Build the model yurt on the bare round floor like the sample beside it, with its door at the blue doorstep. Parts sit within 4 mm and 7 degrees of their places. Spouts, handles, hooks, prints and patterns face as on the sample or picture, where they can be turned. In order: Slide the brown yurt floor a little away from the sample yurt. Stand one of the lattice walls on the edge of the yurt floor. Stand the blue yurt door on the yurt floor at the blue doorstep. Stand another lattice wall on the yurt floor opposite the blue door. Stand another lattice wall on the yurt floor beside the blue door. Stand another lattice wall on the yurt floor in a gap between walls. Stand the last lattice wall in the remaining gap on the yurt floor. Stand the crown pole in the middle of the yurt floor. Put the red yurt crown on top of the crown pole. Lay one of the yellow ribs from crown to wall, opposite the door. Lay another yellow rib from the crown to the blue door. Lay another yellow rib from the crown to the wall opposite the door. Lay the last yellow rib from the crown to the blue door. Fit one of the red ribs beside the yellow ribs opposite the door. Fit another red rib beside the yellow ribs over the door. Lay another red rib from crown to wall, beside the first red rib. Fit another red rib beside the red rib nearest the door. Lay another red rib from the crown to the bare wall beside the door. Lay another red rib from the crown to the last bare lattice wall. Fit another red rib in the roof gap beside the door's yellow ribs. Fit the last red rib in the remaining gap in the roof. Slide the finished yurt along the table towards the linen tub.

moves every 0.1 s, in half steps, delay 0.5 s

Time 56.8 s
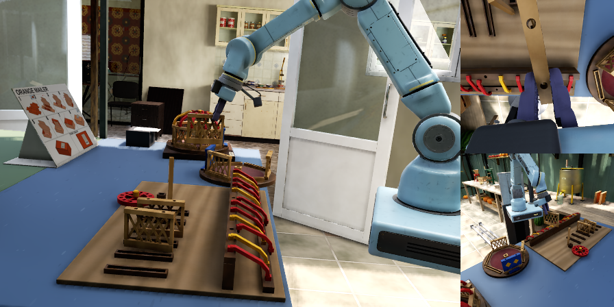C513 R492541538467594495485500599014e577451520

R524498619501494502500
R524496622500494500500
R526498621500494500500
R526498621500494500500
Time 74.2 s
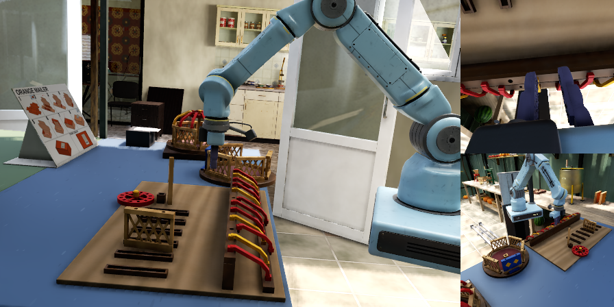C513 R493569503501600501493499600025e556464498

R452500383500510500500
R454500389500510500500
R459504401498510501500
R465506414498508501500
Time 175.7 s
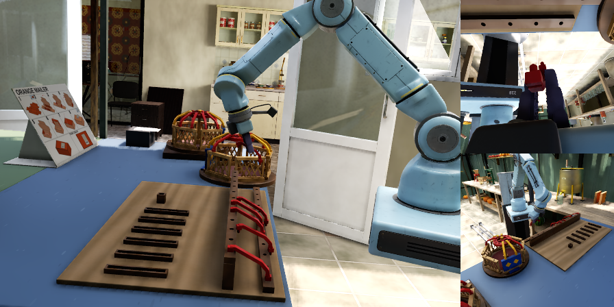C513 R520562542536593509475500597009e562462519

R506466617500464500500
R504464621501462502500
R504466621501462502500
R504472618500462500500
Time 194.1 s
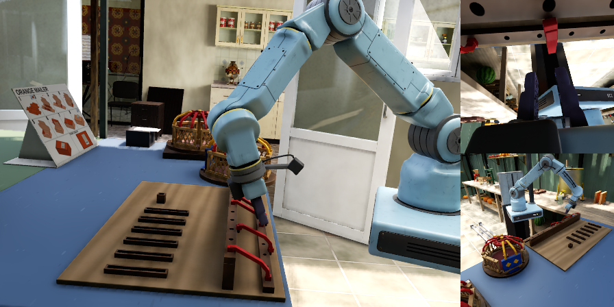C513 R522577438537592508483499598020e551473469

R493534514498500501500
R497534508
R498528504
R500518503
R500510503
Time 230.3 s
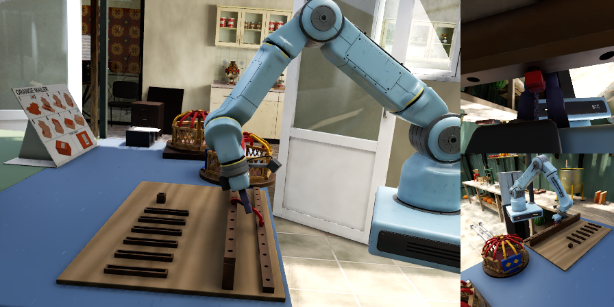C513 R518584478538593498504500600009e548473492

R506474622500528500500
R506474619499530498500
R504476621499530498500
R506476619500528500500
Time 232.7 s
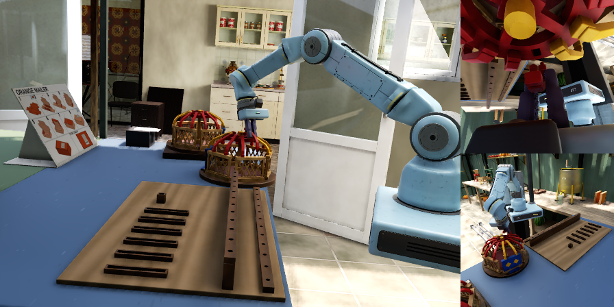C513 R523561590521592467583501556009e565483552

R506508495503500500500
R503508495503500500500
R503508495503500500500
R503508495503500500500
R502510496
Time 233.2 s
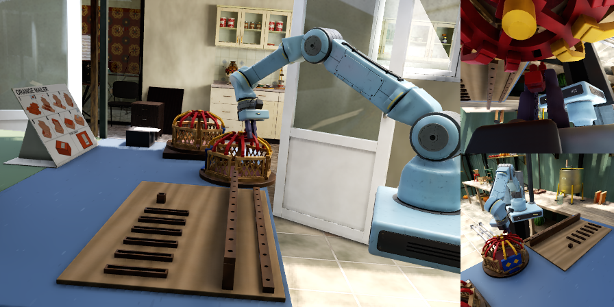C513 R523562589520593468584501555009e565483552

R502510499
R500512500
R500512500
R500510500
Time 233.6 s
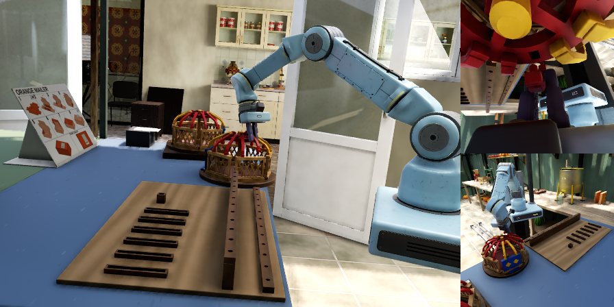C513 R524564588520593470584500555009e565481551

R500506500
hold
hold
hold
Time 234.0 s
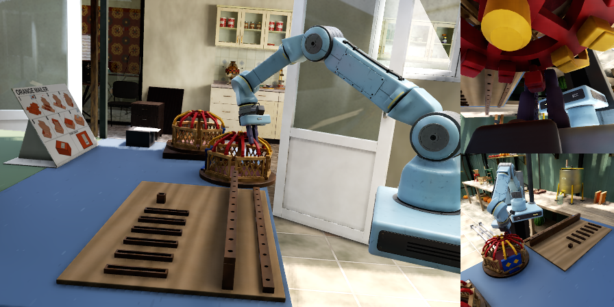C513 R524566588520593470584499555009e565481550

R500500500500500500510
R500500500500500500508
hold
hold
hold
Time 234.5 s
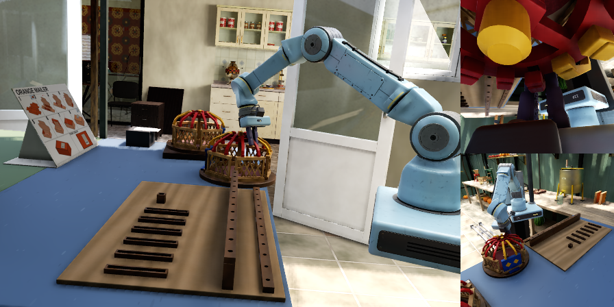C513 R524568588520593470584499555009e565482551

hold
R499492498
R496482498
R496464498
R500448497501500502508
R505432493501496502500
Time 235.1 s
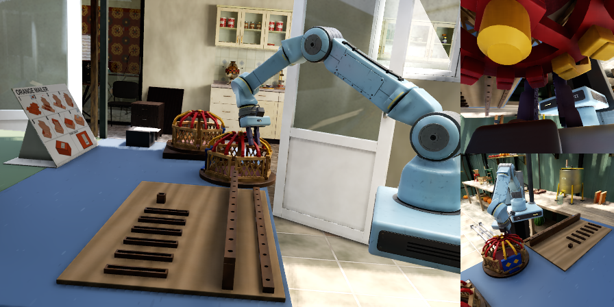C513 R524568588520593470584499555017e565482551

R510426484504492502532
R515428471505486503500
R523434462507480505530
R521448463507478508500
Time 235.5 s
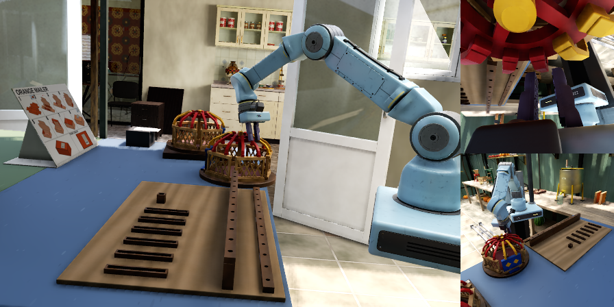C513 R524562588520593470584500555017e565480550

R516462467505482506513
R512476477504488505500
R508484485503492503500
R505492493
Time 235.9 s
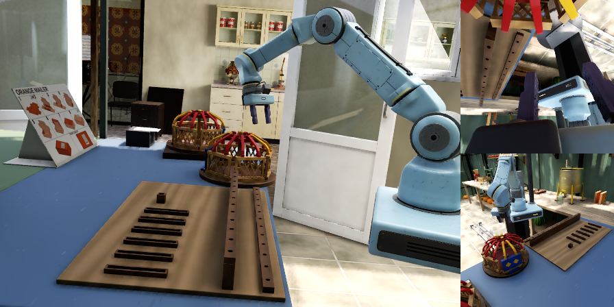C513 R526547583520595475579500561053e570470544

hold
hold
R508510506504494505500
R518524511511486509500
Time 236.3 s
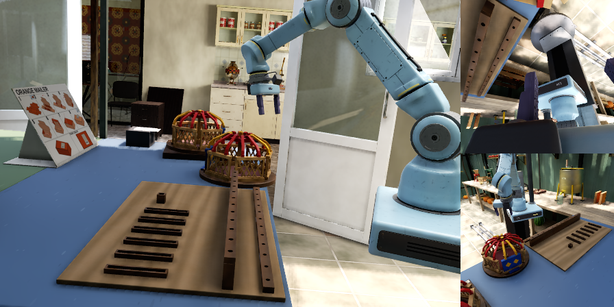C513 R530539577518597482571500571072e577458535

R530542519516478518500
R538558525518472524500
R545566530519468528500
R545568530519466531500
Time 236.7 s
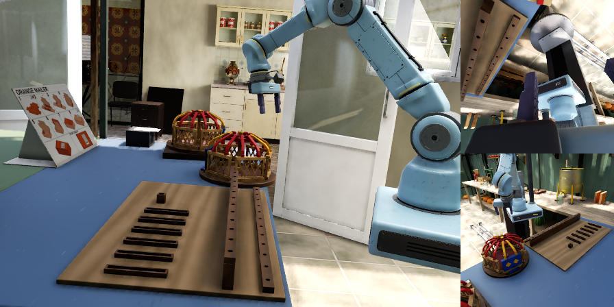C513 R530539577518597482570500571071e577458535

R545568527519466531500
R545572527516466534500
R542574527513468534500e561518567
R541584526511472531500e561536585
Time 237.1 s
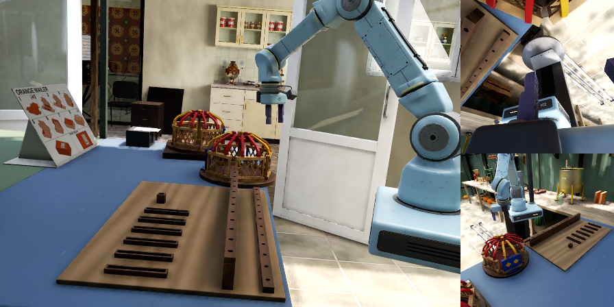C513 R537549581505600495556501583072e583454535

R533598519508476525500e568560605
R523600514506484519500e555572603
R512594508502490511500
R504576502
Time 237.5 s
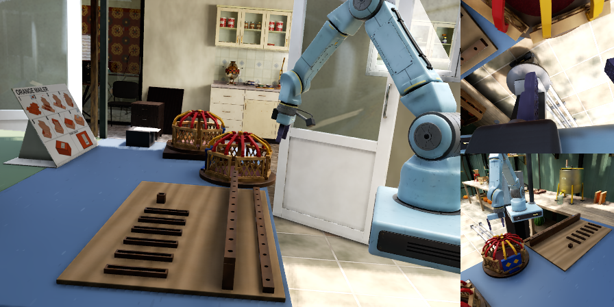C513 R546564587481598506533501594072e594453542

R501560502
R501542502
R500522500
R500508500
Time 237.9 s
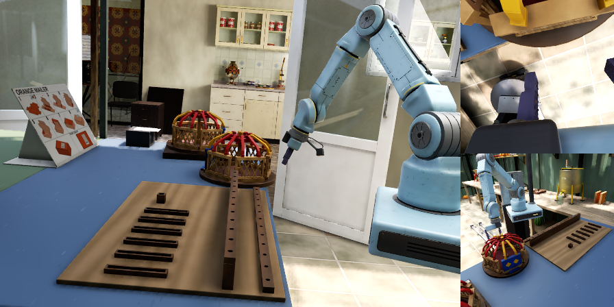C513 R553584590464593506518500598072e606464562

R500502500
hold
hold
R493504498500502500500
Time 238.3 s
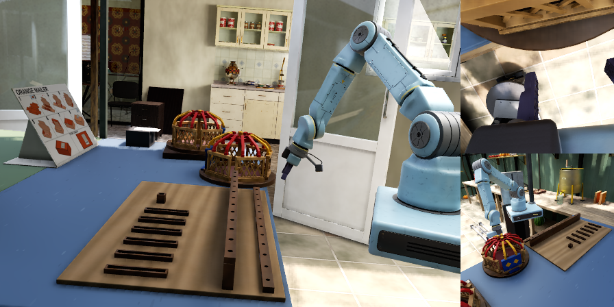C513 R553596590463593506517500599072e606475572

R485510497
R479512497500502500500
R480512499501502502500
R480508499501502502500
R482504500500502500500
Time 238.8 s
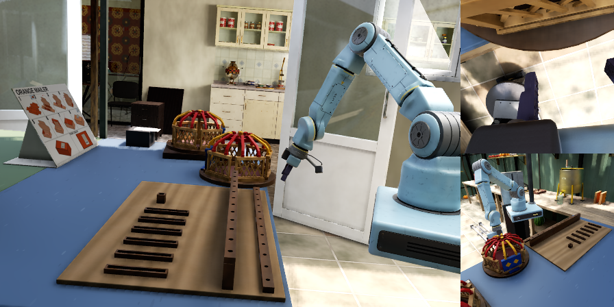C513 R553596590463593506517500599072e606476572

R481500503
R480500504
R471500506
R463500506
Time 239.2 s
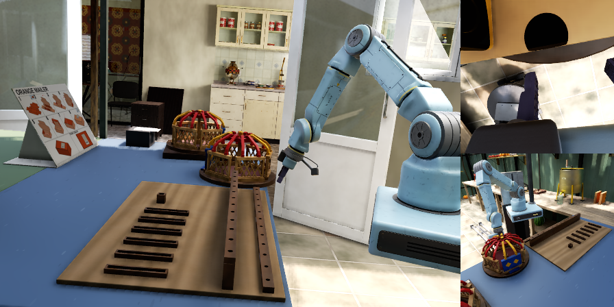C513 R549599590463593507518500598072e601478572

R456500507
R454500508
R455500510
R457498508
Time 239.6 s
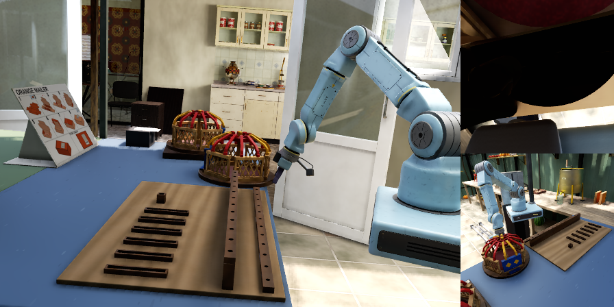C513 R545599590463593507519500598072e598479572

R458498507
R458498507
R466500506
R473500505
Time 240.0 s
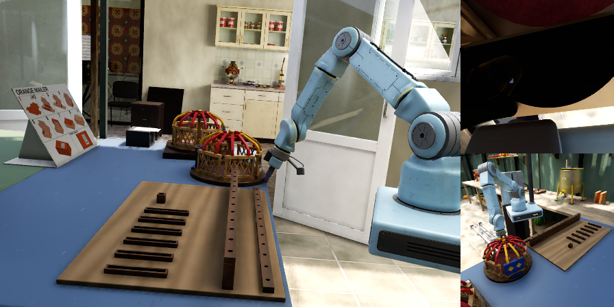C513 R537599592464593507519500598072e591480570

R481500503
R487500503
R494500502
hold
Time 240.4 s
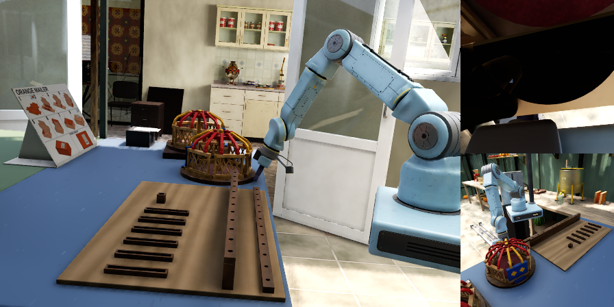C513 R528599594464593507519500598072e585483567

hold
R509494498
R523484496
R536464493
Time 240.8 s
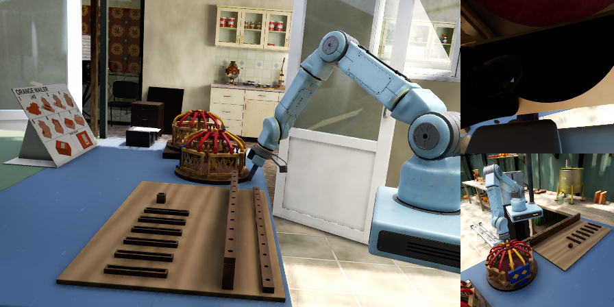C513 R524599594463593507519500598072e581484566

R536444493
R523428496
R510418499
R502410499
R502402499
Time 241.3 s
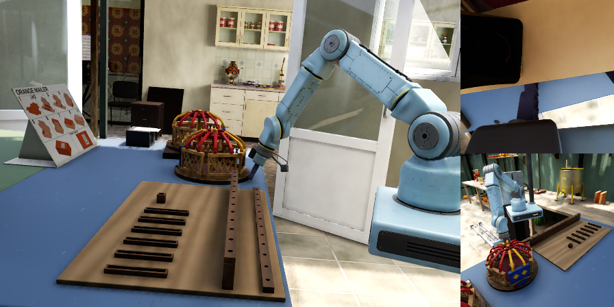C513 R526598594463593507519500598072e583482566

R500396500
R497396500499502498500
R486402493496508490500
R474410488494514481500
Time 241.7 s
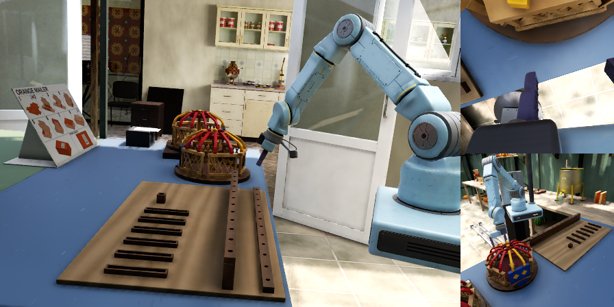C513 R531583593463593508519500598072e590470561

R460436482491522471500
R453460480487530464500
R446472478484534461500
R448474476483532462500
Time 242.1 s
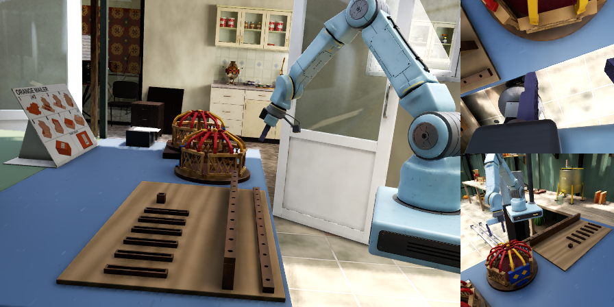C513 R531561593464593508520500598072e595457550

R452478475483530465500
R455480476481528469500
R462482480483524475500
R471486485486518481500
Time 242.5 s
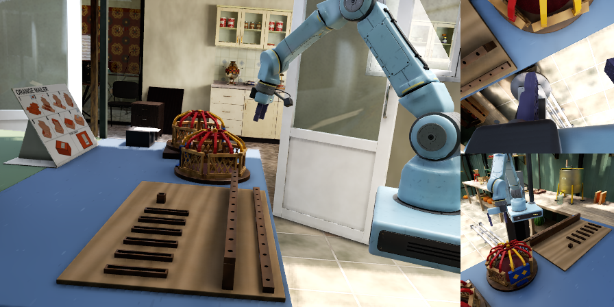C513 R523546590484599505535501594072e583455537

R478490487488512486500
R485496492491508492500
hold
hold
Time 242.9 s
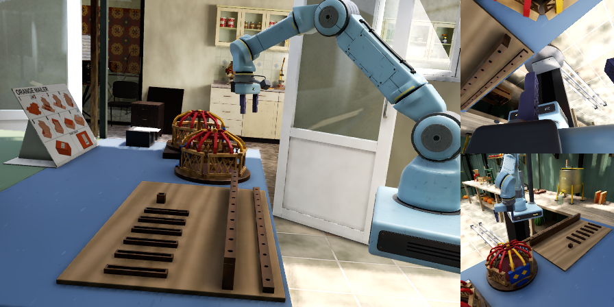C513 R513540585510599493556500583071e567466536

R502500499500500500500
hold
hold
hold
